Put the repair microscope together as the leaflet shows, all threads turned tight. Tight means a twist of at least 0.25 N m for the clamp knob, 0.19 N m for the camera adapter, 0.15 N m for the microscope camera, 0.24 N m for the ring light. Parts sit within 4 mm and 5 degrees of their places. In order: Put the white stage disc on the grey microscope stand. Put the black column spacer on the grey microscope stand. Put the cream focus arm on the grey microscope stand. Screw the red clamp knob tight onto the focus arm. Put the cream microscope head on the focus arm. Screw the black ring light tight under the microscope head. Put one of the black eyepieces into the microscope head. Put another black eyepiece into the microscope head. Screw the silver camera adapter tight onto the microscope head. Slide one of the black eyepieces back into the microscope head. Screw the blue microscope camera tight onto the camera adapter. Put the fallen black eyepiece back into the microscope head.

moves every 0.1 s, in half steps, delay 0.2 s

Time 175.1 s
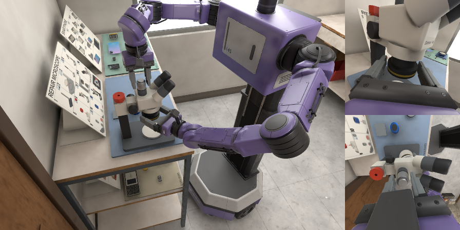C545 R471628416500600500593500537033e475592497 L474663419420500559559500580082e567611343

R500500500500508500500
R500500500500548500491
R500500500500594500500e503470508
R500500500500632500500
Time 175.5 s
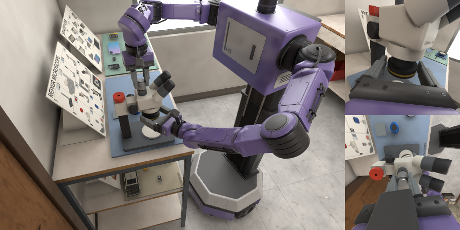C545 R471628416500600500594500535030e475591498 L474663419420500559559500580082e567611343

R500500500500650500500
R500500500500658500500e509448509
R500500500500660500500 L500500500
R500500500500660500500
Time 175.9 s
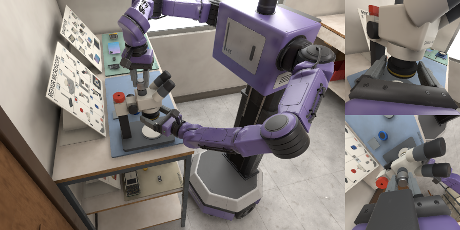C545 R471628416500600500595500470030e477584499 L474663419420500560560500580082e568611343

R500500500502660500500e516448503
R500500500502660500500
R500500500502662500500
R500500502502662500500e522446495
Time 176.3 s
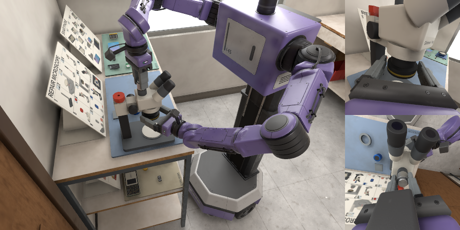C545 R471628416501600500540500408030e479576499 L474663419420500559559500580082e568611343

R500500502502662500500
R500500502502660500500e525450492
R500500502502660500500
R500500502502660498500
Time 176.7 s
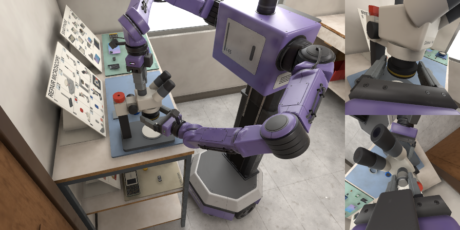C545 R471628416500600500456500410030e482567499 L474663419420500559559500580082e568611343

R500500502502660498500e535448484
R500500502502660498500
R500500502502660498500e540454479
R500500502502660498500
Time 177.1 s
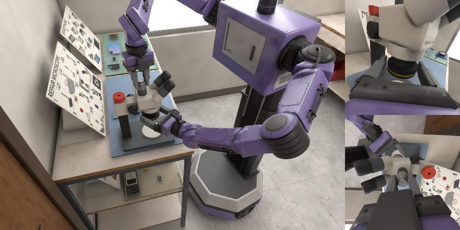C545 R471628416500600499404500474030e488559497 L474664419420500559559500580082e568611343

R500500502502662498500e544456473
R500500502502662498500
R500500502502662498500
R500500502502660498500e552462465
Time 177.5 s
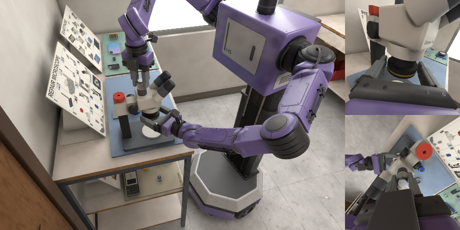C545 R471628416500600500417501556030e495551493 L474663419420500559559500580082e568611343

R500502502502660500500
R500502502502660500500
R500502502502660500500e557472460
R500502502502660500500
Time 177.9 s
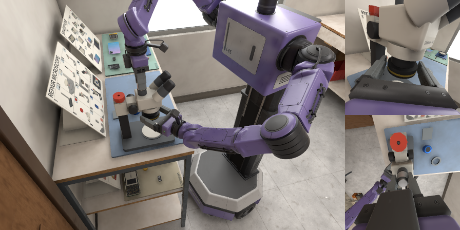C545 R471628416501600500488500599030e503545488 L474664419420500559559500580082e568611343

R500502502502660500500
R500502502502660500500e559488454
R500502500502652500500
R500500500502612500500
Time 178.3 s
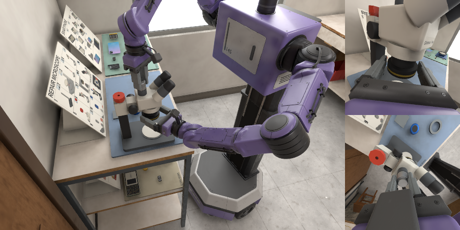C545 R471628416501600499567500574030e513542482 L474663419420500559559500580082e567611343

R500500500502566500500
hold
hold
hold
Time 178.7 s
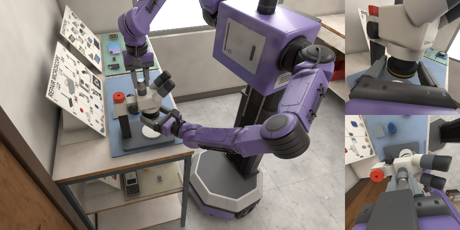C545 R471628416500600499596500526030e518541478 L474663419420500559559500580082e568611343

hold
R500500500502452498512
R500500500502404498500
R500500500502364500500e445510538
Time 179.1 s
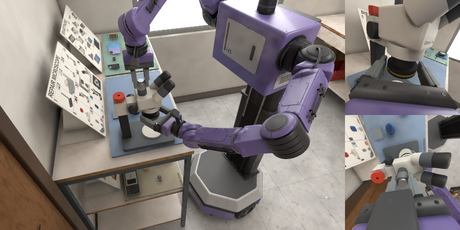C545 R471628416500600499597500523030e518541478 L474663419420500559559500580082e568611343

R500502502500348500500
R500500502498344500500
R500500502498342500500
R500500500498340500500e439526542
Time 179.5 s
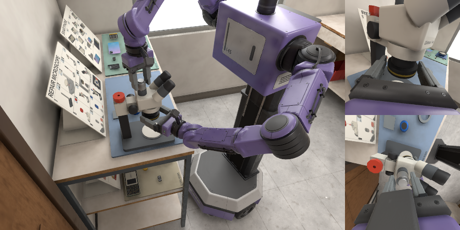C545 R471629416500600500561499579042e509543484 L474664419420500559559500580082e568611343

R500500500498340500500
R500500500500340500500
R498500500500340500500e442542534
R500498500500340500500
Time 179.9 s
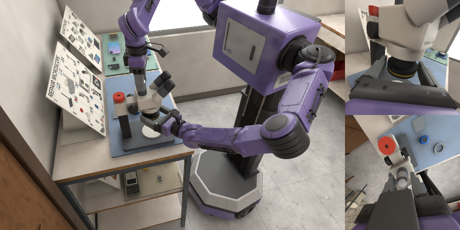C545 R471629416501600500481500598042e500547490 L474663419420500559559500580082e568611343

R498498500500340500500
R498498500498340500500e450548527
R498500500498340500500
R500500500498340500500e454554523
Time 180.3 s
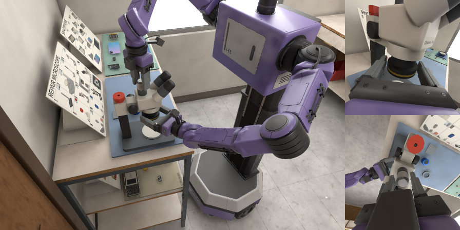C545 R471628416501600500413500549042e492554495 L474664419420500559559500580082e568611343

R500500500500340500500
R500500500500340500500e461556513
R500500500500340500500
R500500500500340500500
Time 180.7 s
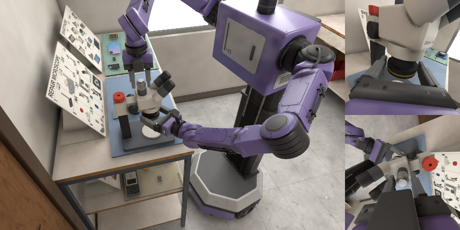C545 R471628416501600500406501466042e486562498 L474664419420500559559500580082e568611343

R500500500498340500500e471556510
R500500502498340500500
R500500502498340500500e474560506
R500500502500340500500
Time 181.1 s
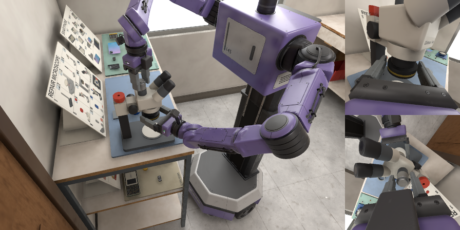C545 R471628416501600500464501407042e481570499 L474664419420500559559500580082e568611343

R500500500500340500500
R500500500500340500500e484554499
R500500500498340500500
R500502500498340500500e486560499
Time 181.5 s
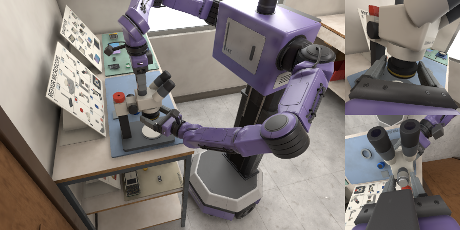C545 R471628416500600501547500412042e478578499 L474664419420500559559500580082e568611343

R498500500498340500500
R500500500500340500500e491562489
R500500500500348500500
R500502500500388500500
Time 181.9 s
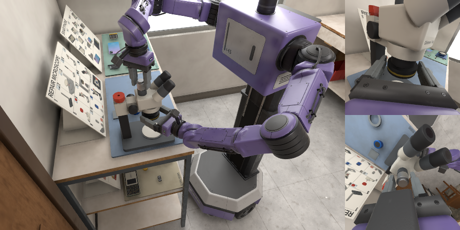C545 R471628416500600500597500478042e476587499 L474664419420500559559500580082e568611343

R500502500500434500500
R500500500
hold
hold
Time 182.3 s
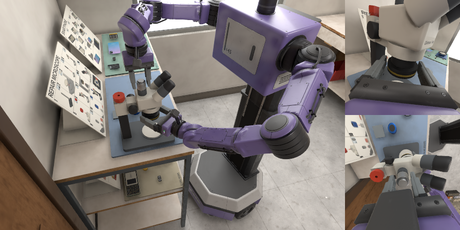C545 R471629416500600500594500535042e475592498 L474664419420500559559500580082e568611343

hold
R500500500500500500483 L500500500500500500481
hold
hold
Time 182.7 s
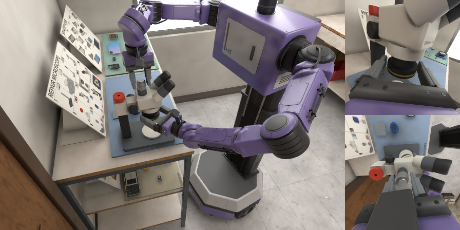C545 R471628416500600500593500537042e475592498 L474664419420500559559500580080e568611343

hold
R500500500500508500500
R500500500500548500494
R500500500500592500500e503466508
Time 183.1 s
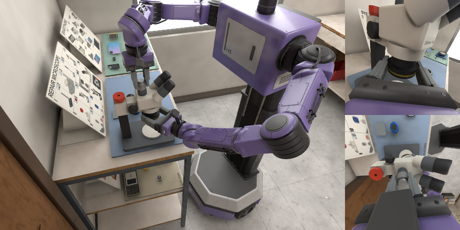C545 R471628416500600500593500537031e475592498 L474664419420500559559500580071e568611343

R500500500500630500500
R500500500500648500500e507450509
R500500500500654500500
R500500500502656500500e510452503
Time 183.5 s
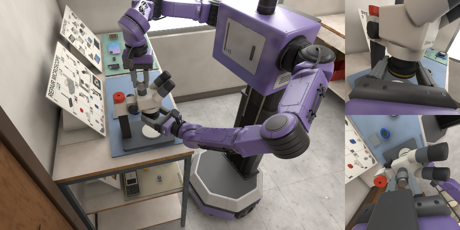C545 R471628416500600500598500481031e476586499 L474664419420500559559500580071e568611343

R500500500502656500500
R500500500502656500500
R500500500502656500500e518446501
R500500500502658500500
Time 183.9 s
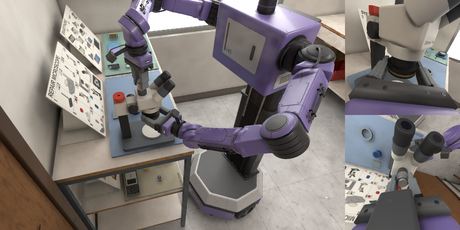C545 R471629416500600500552500415031e478578499 L474664419420500559559500580071e568611343

R500500500502658500500e520450497
R500500500502658500500
R500500502502656500500
R500500502502656500500e529448490
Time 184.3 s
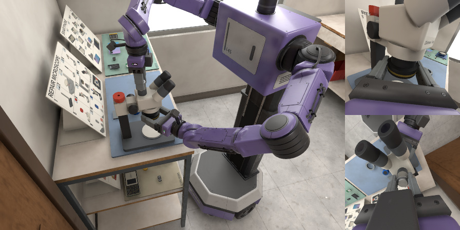C545 R471629416501600500471500404031e481570499 L474664419420500559559500580071e568611343

R500500502502656500500
R500500502502658500500e533452486
R500500502502658500500
R500500502502658498500
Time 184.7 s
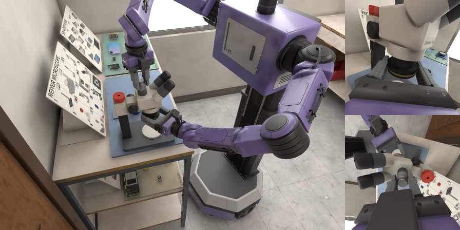C545 R471629416500600500410500457031e486562498 L474664419420500559559500580071e568611343

R500500502502656498500e542452477
R500500502502656498500
R500500502502656498500e544458473
R500500502502658500500
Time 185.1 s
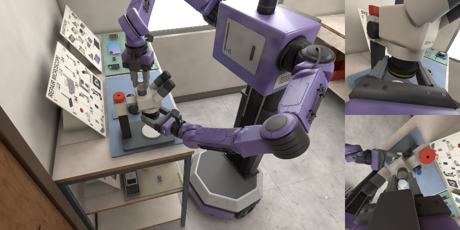C545 R471629416501600500408501539031e492554495 L474664419420500559559500580071e568611343

R500500502502658500500e550462469
R500500502502658500500
R500500502502656500500
R500500500502656500500e557470460
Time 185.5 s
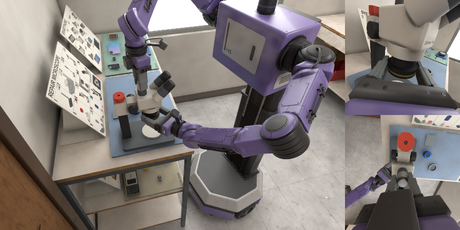C545 R471629416501600500467501595031e500548490 L474664419420500559559500580071e568611343

R500500500502656500500
R500500500502658500500
R500500500502658500500e557484456
R500500500502654500500
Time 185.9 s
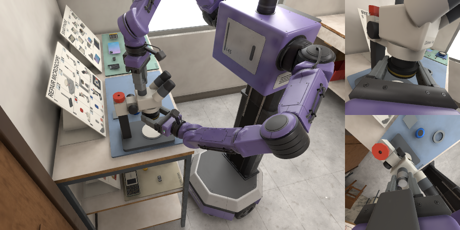C545 R471629416501600500548500588031e509543484 L474664419420500560560500580071e567611343

R500500500502628500500
R498500500502596500504
R498500500502556500500
R500500500500530500500
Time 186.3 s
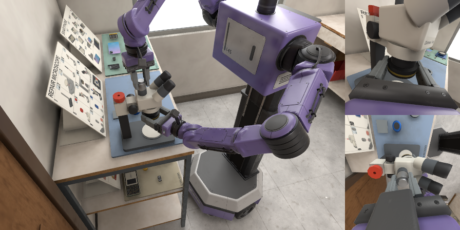C545 R471629416501600500594499535032e516542478 L474664419420500560560500580071e567611343

hold
hold
hold
R500500502500500500504
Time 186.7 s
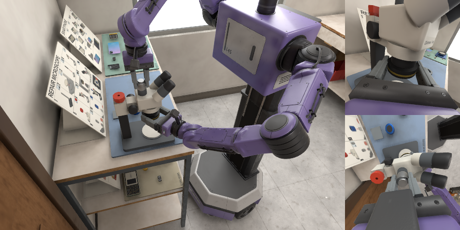C545 R471629416501600500597499522031e518541477 L474664419420500560560500580071e567611343

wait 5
R500500500500500500512 L500500500500498500511
hold
hold
R500500500
hold
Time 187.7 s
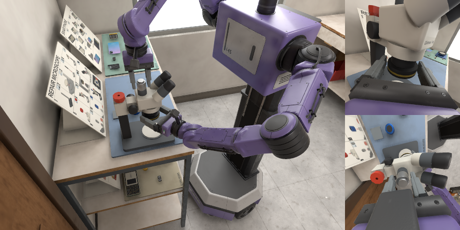C545 R471629416501600500597499522043e518541477 L474664419420500560560500580082e568611343

hold
hold
hold
R500500500500462500500
R500500500500422500500
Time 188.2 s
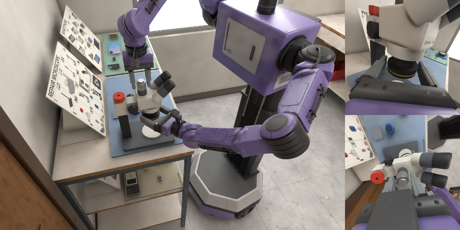C545 R471629416501600500597499522043e518541477 L474664419420500559559500580082e568611343

R500500500500390500500e458506531
R498500500500376500500
R498498500500372500500
R500500500500372500500e449516537
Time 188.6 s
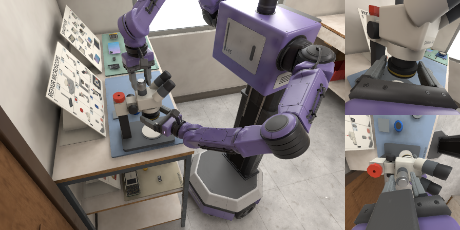C545 R471629416501600500577499564043e513542481 L474664419419500559559500581082e568611343

R500498500498370500500
R500500500498376500500
R500498500498408500500
hold
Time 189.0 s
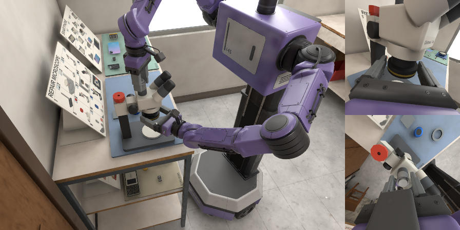C545 R471629416501600500518500598043e505545486 L474664419419500559559500581082e568611343

R500500500
hold
hold
hold
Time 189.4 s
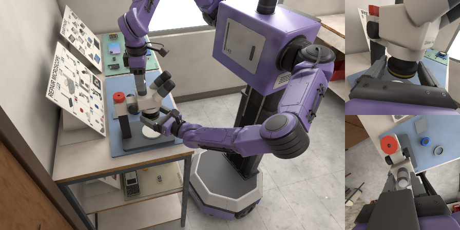C545 R471629416501600500495500600043e503546488 L474664419419500559559500581082e568611343

R500500500500500500483 L500500500500500500481
hold
hold
hold
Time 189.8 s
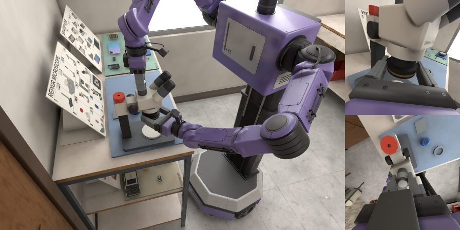C545 R471629416501600500495500600031e503546488 L474664419420500559559500580072e568611343

R502498500500500500494
R502498500
hold
L500500502
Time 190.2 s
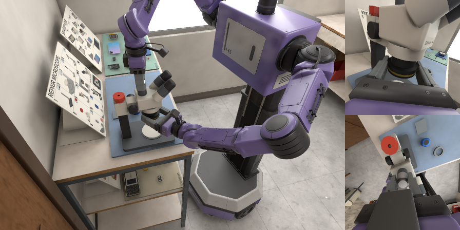C545 R471629416500600500494500600031e503546488 L474663419420500560560500580071e568611343

hold
hold
R500498500500508500500
R500498502500546500500
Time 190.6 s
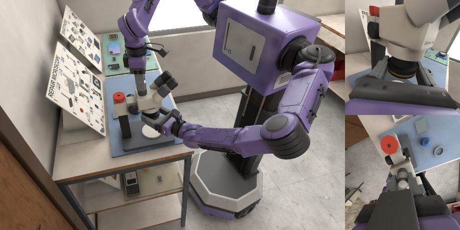C545 R471629416501600500495500600031e503546488 L474663419419500559559500581071e568611343

R502498502500592500500e533484480
R502496500500630502500
R502496500502650502500
R500498498502656502500e557484458 L498500500500498500504
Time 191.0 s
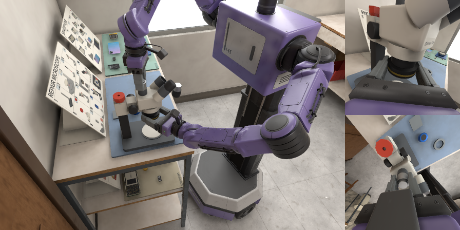C545 R471629416501600500530499595031e506544485 L474663419420500560560500580070e568611343

R500498500500652500500
R498498500500628500500
R498498500500596500500
R498498500500558500500
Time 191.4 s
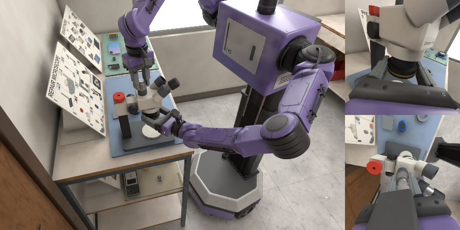C545 R471629416501600500589499546031e515542479 L474663419420500559559500580070e568611343

hold
hold
hold
hold
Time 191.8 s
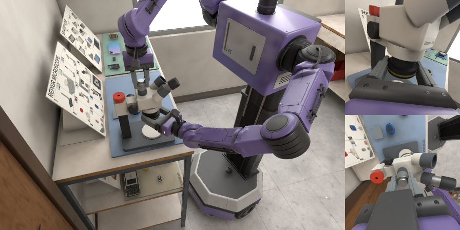C545 R471629416501600500597499523031e518541477 L474663419419500559559500581070e568611343

hold
hold
hold
R500498500500500500512 L500500500500500502512
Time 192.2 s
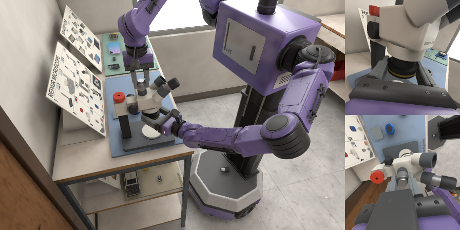C545 R471629416501600500597499523031e518541477 L474663419419500559559500581070e568611343

hold
hold
L500500500500500500500
hold
hold
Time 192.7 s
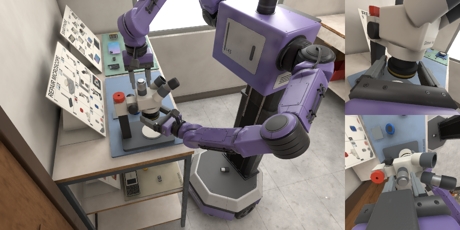C545 R471628416501600500597499523043e518541477 L474663419419500559559500581082e568612343

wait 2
R500502502500458500500
R500502502500416500500
R500502502500382500500e454506535
R500500502500366500500
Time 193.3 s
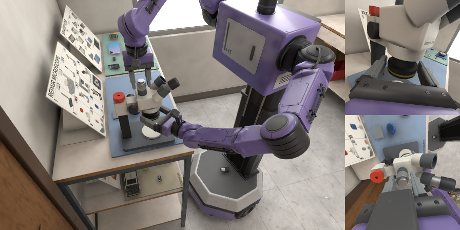C545 R471629416500600500593499538043e516542479 L474663419419500559559500581082e568611343

R500500502500362500500
R500500500500360500500
R500498500500360500500e445522538
R500498500498360498500
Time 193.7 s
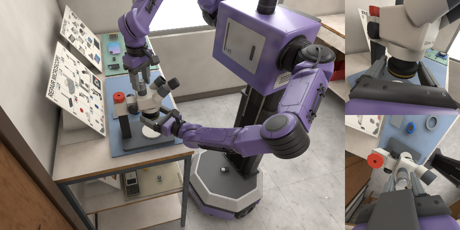C545 R471629416500600501544499590043e508543484 L474663419419500559559500581082e568611343

R500498500498360498500
R498500500498360498500
R498500500500358500500e450534531 L500500502
R500500500500366500500
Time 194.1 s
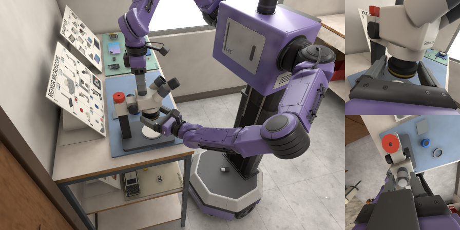C545 R471629416501600500471500596043e500547490 L474663419419500559559500581082e568611343

R500500500500400500500
hold
hold
hold
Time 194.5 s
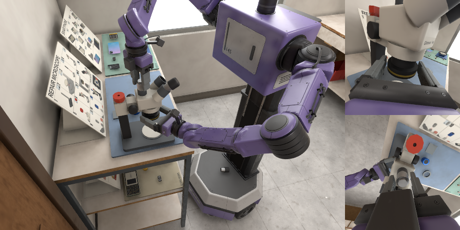C545 R471629416501600501422500563043e494552493 L474663419419500559559500581082e568611343

hold
hold
R500500500500500500483 L500500500500500500481
hold
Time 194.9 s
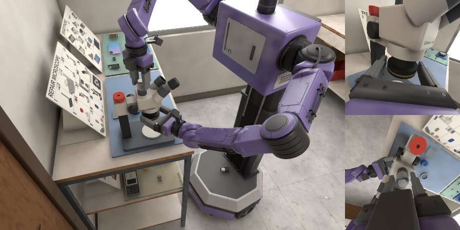C545 R471629416501600501420500560043e494552493 L474663419419500559559500581082e568611343

hold
hold
R500500500500508500494
R500498500500546500500 L500500500500500500493
R500498500500594500500e531476484
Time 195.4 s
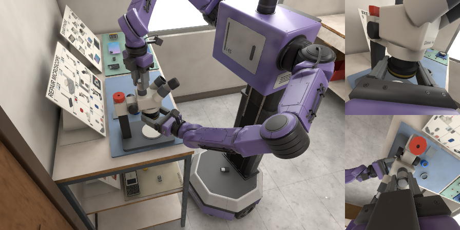C545 R471629416501600501420500561031e494552493 L474663419419500559559500581070e568611343

R500498500500632502500
R500498500500652502504e552466469
R500498500500658502500
R500498500500660500500
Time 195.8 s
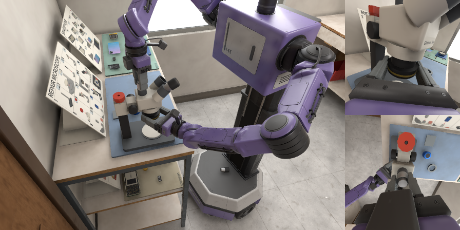C545 R471629416501600500465500594032e500548490 L474663419420500560560500580070e568611343

R500498500500660500500e557474460
R500500500502662500500
R500500500502662500500
R500500500502656502500
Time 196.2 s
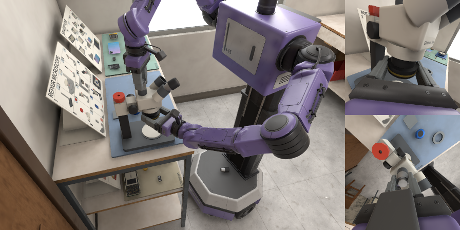C545 R471629416501600500547499588031e509543484 L474663419420500560560500580070e568611343

R500498500502628502500e546492465
R500498500502596500500
R500498500500558500500
hold
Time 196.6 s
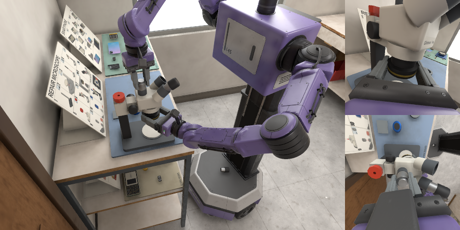C545 R471629416500600501594499535032e516542478 L474663419420500560560500580070e567611343

hold
hold
hold
hold
